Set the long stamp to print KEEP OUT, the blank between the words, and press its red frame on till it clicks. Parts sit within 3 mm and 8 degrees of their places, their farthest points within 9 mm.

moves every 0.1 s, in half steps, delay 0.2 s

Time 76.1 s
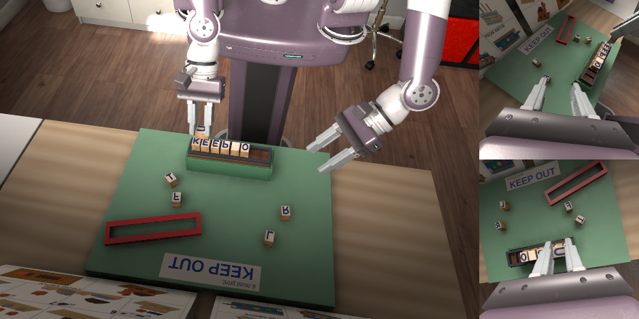C554 R486654377501590455401506509024e481545440 L548650357431569477468500595048e580557414

R523496500496472499500
R526496499496468499500e498502499 Le500500500
R527498501496464499500e497498488
R528496496496462499500e498498486
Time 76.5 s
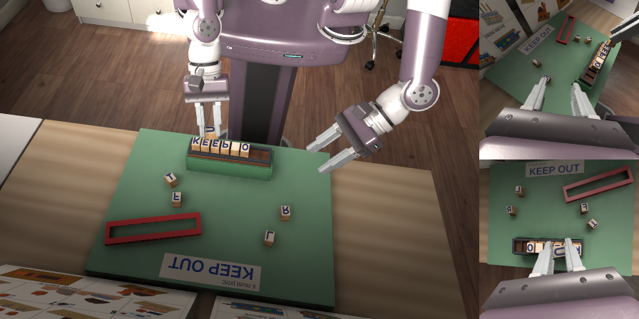C554 R491654377511589456401506486024e481546441 L548650357431569477468500595048e579558415

R528500499497462500500e501498483 Le501502498
R529498502497462500500
R529498502496464499500
R530498500496462499500
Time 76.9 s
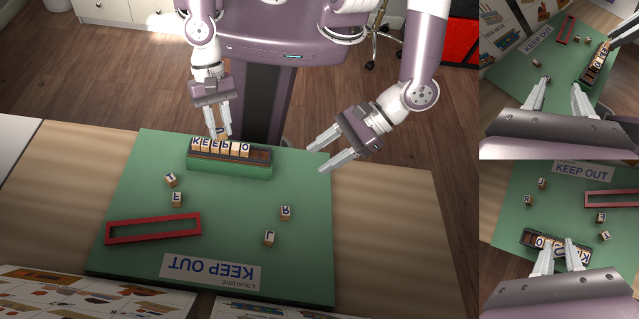C554 R498654376523588459409505459024e481545437 L548650357431569477468500595048e580557414

R529500502497462500500
R529500502497462500500
R527500501496462499500
R526500502497464498500
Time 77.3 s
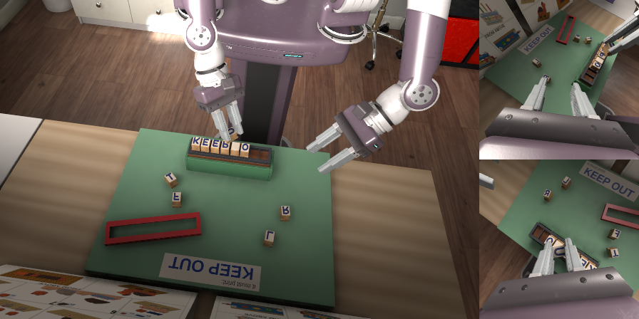C554 R504654376534587465424503435024e481546434 L548650357431569476468500595048e580557414

R526502502498464499500
R526502502497464500500
R526502502496462499500
R525504504497462498500
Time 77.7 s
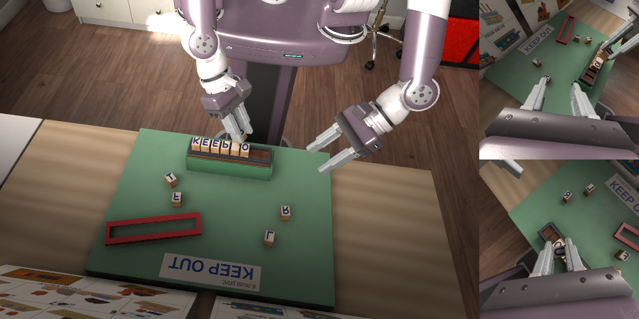C554 R511655376543586474446502416024e482547429 L548650357431569476468500595048e580557414

R523506503498464499500
R522506504498468499500
R519506505498472499500
R513506503498478499500
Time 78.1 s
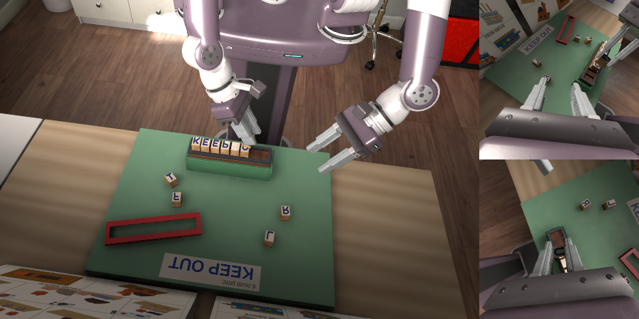C554 R516656376549586486472500404024e483550423 L548650357431569476468500595048e580557414

R509506502498486499500
R506506502500492500500
R502506501500496500500
hold
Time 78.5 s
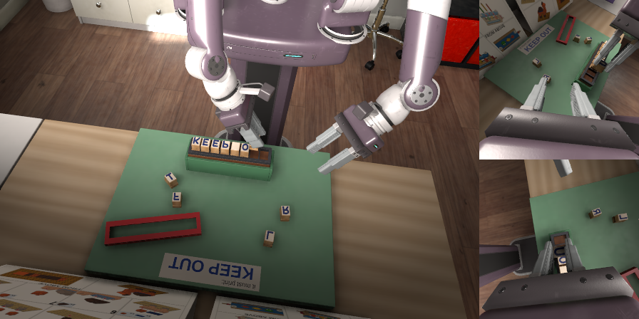C554 R519658376551586492486499401024e484552420 L548650357431569477468500595048e580557414

hold
hold
R500498503
hold
hold
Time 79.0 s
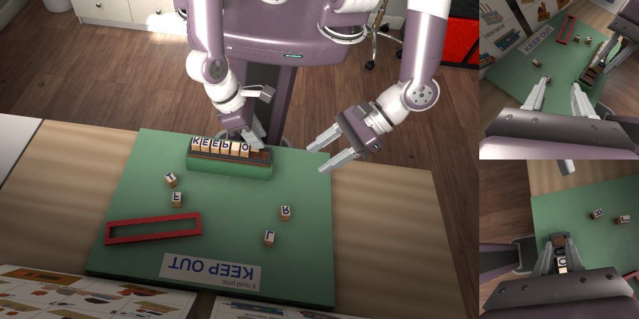C554 R519659376551586493487499401024e484553420 L548650357431569477468500595048e580557414

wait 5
R498498503
hold
R499500502
hold
hold
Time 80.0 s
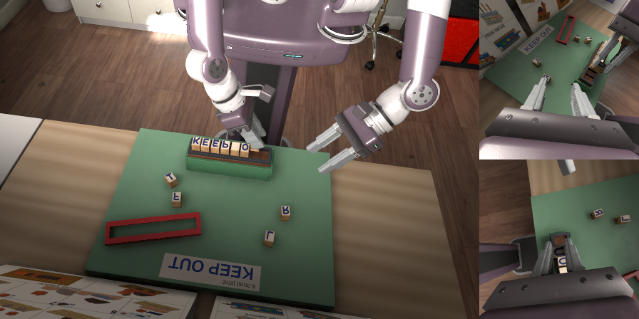C554 R519659376551586493487499401024e484553420 L548650357431569477468500595048e580557414

R499500502
R499506502
R500514500
R500518500
R500518500
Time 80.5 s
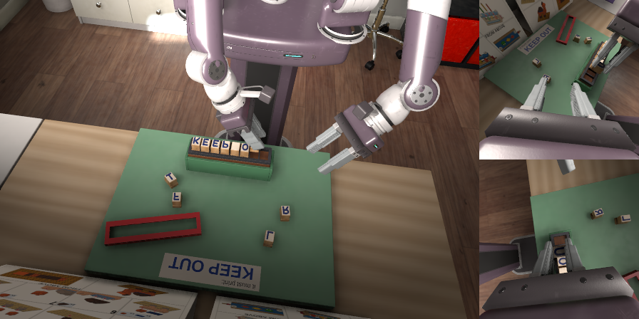C554 R519660376551586493487499401024e484554419 L548650357431569477468500595048e580557414

R499516502
R499514502
R499512502
R499510502
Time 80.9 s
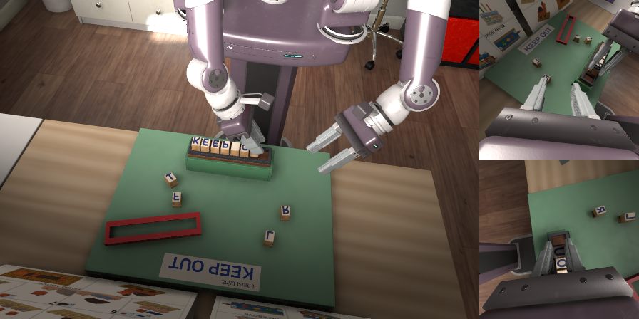C554 R519664376551586493487500401024e484557417 L548650357431569477468500595048e580557414

R499510502
R500508503
hold
hold
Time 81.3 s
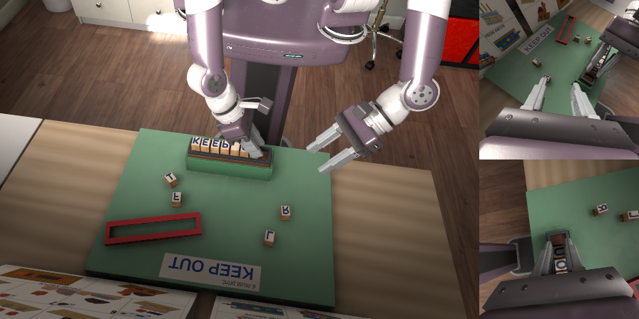C554 R519667376551585493487500401024e485559416 L548650357431569477468500595048e580557414

R499500502500500500523
hold
hold
R500498503
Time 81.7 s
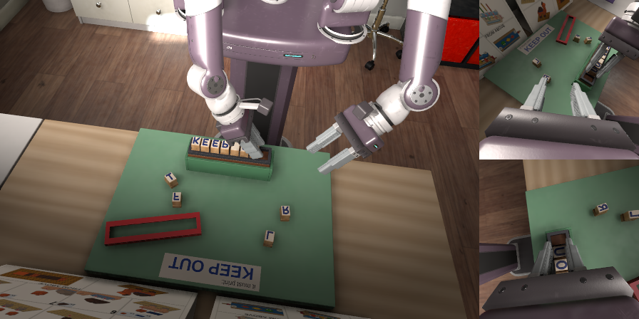C554 R519667376552585493487500401047e484559416 L548650357431569477468500595048e580557414

hold
hold
R499496502
R497486500
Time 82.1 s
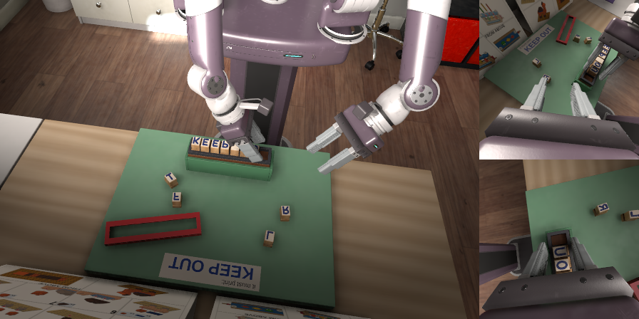C554 R519667376551585493487499401047e485559416 L548650357431569477468500595048e580557414

R497474500500504500500
R490474500500512500500
R482478497502520501500
R478484493503530500500
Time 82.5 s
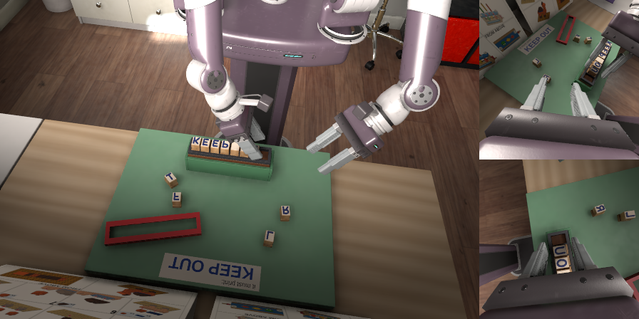C554 R518663375551585491483499401047e484555418 L548650357431569477468500595048e580557414

R475488491503534500500
R472490491502536501500
R470492492502536501500
R469496491503536502500
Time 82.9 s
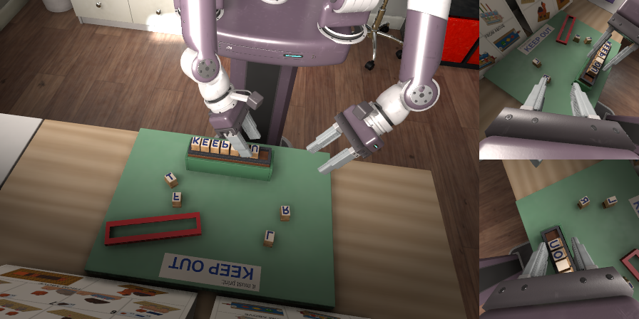C554 R513660373547586480459501409047e482552422 L548650357431569477468500595048e580557414

R470498492503536502500
R472498491503536502500
R469498491503538502500
R469498491503538502500
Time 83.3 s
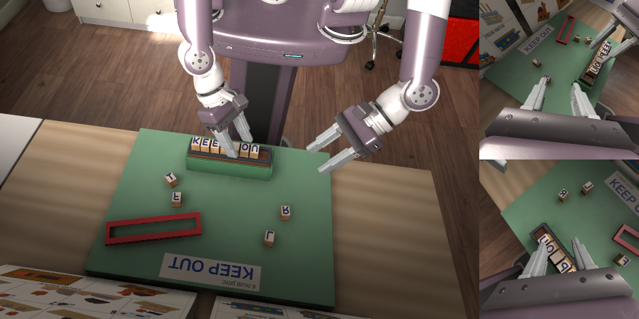C554 R506660371539587470436503424047e481551425 L548650357431569477468500595048e580557414

R469500494503538502500
R469500494503536502500
R469500494502536501500
R470502492502536501500
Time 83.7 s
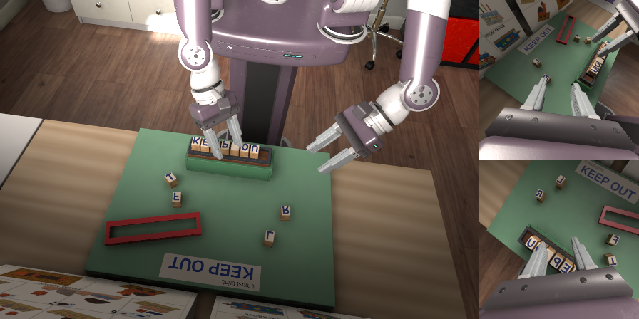C554 R499660369529588463416504445047e481550427 L548650357431569477468500595048e580557414

R470502492503536502500
R469502494502536504500
R469502494500538503500
R469504494500538503500
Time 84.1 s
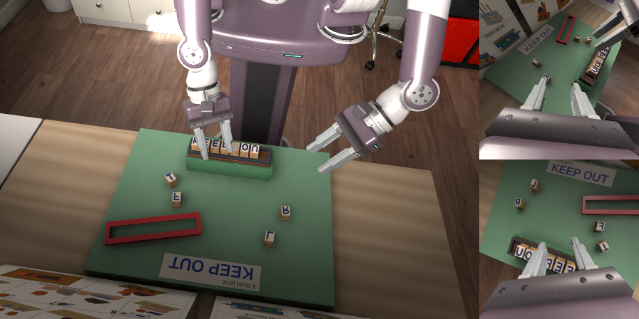C554 R492661367516589458404504471047e481550428 L548650357431569477468500595048e580557414

R469504494500538503500
R468504496502536501500
R468504496502536501500
R469504494500536503500
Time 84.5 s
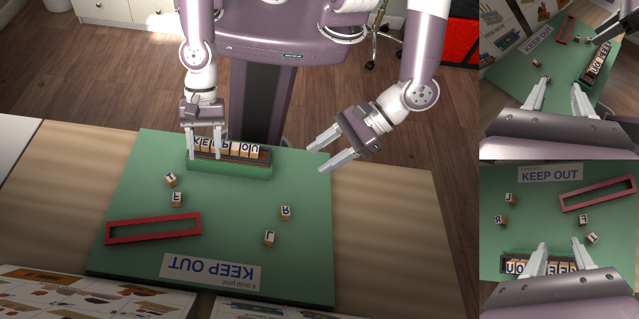C554 R486662365503590456400503499047e481552429 L548650357431569477468500595048e580557414

R470506497500536503500
R468506496500538503500
R468506496499538502500
R470510497499538502500
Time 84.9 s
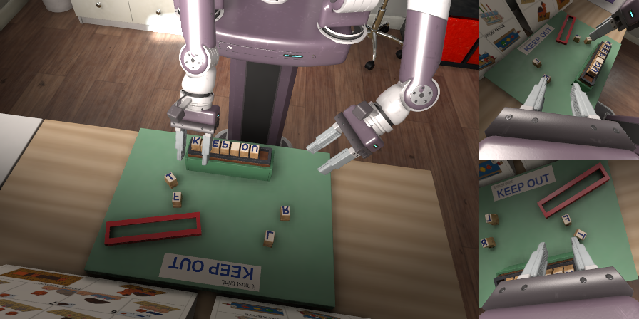C554 R479664364490590458404502527047e482555428 L548650357431569477468500595048e580557414

R470510497499536502500
R470510497499536502500
R468512498499536502500
R468516498499536502500
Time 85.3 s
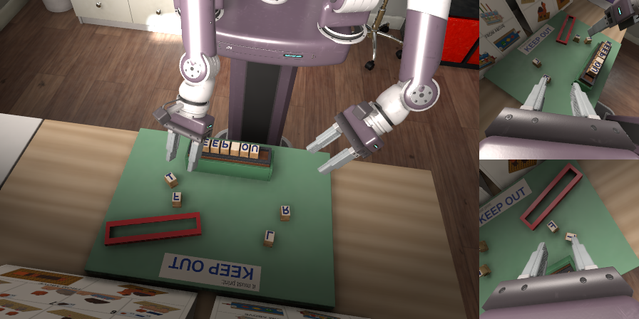C554 R472666363478590462415502553047e482559426 L548650357431569477468500595048e580557414

R472518496499534502500
R477520500502528501500
R483520499502522501500
R487518500499514502500
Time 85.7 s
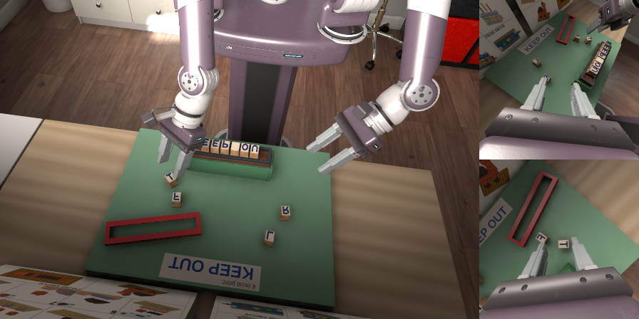C554 R466671362469590469431501573047e481564422 L548650357431569477468500595048e580557414

R493516502499508502500
R496510502500504500500
hold
hold
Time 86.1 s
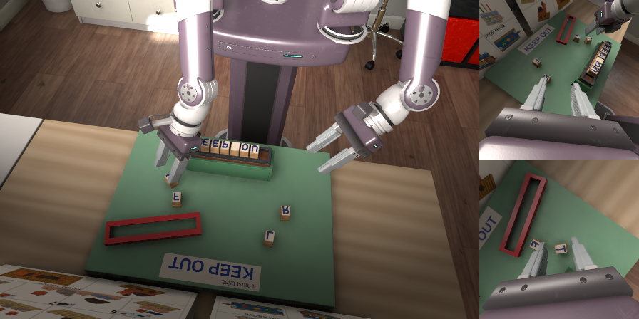C554 R464675362466590472437500578047e481567419 L548650357431569476468500595048e580557414

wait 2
R500508503500500500489
R502516501500498500500
R502520501
R500524503
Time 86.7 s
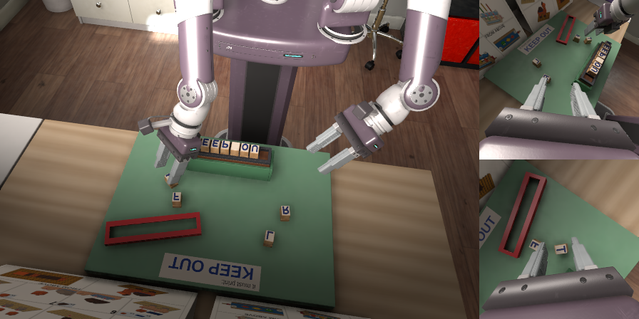C554 R464676362466590472437500578036e482569419 L548650357431569477468500595048e580557414

R500522503
R499516502
R499510502
R500504500
